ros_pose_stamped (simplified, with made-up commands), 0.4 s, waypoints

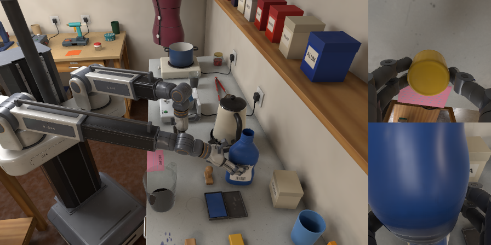R 804 297 108, 71 57 -41, 63 -78 1, 53, tips 0 -38 145, 12 33 146, -12 31 146. L 530 252 92, 0 -6 -100, 81 -58 3, 41, tips 0 29 145, 12 -29 146, -12 -28 147. Camera 1040 -342 826, -50 60 -62, 78 63 -1
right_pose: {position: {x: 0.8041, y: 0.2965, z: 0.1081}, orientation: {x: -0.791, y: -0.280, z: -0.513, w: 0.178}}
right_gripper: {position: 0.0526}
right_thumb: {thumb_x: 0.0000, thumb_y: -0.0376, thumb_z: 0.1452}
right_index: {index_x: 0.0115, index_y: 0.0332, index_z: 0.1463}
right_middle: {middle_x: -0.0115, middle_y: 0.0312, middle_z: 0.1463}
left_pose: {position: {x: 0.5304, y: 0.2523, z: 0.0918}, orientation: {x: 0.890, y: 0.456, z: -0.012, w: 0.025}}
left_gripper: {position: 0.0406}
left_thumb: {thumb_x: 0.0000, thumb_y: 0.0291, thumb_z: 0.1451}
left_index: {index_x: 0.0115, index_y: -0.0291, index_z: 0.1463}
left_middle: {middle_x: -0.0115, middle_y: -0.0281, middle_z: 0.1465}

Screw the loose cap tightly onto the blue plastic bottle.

right_pose: {position: {x: 0.7790, y: 0.3001, z: 0.1273}, orientation: {x: -0.791, y: -0.280, z: -0.513, w: 0.178}}
right_gripper: {position: 0.0380}
right_thumb: {thumb_x: 0.0000, thumb_y: -0.0127, thumb_z: 0.1392}
right_index: {index_x: 0.0115, index_y: 0.0141, index_z: 0.1422}
right_middle: {middle_x: -0.0115, middle_y: 0.0130, middle_z: 0.1421}
left_pose: {position: {x: 0.5774, y: 0.2642, z: 0.2487}, orientation: {x: 0.796, y: 0.603, z: -0.011, w: 0.052}}
left_gripper: {position: 0.0259}
left_thumb: {thumb_x: 0.0000, thumb_y: 0.0048, thumb_z: 0.1364}
left_index: {index_x: 0.0115, index_y: -0.0095, index_z: 0.1413}
left_middle: {middle_x: -0.0115, middle_y: -0.0084, middle_z: 0.1407}
